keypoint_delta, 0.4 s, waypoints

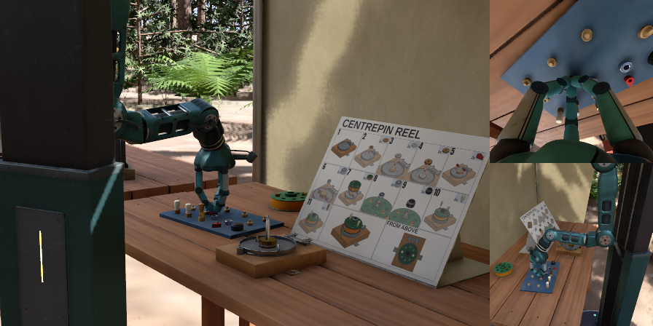R -71 442 1794, 0 100 1, -40 1 -92, 0, tips 0 -8 153, 6 4 153, -6 4 153. Base. Camera 477, 0 18 98, 100 -1 0

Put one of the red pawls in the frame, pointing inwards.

R503503499493501501502500498t500504497i495497497m506496497 B500500500
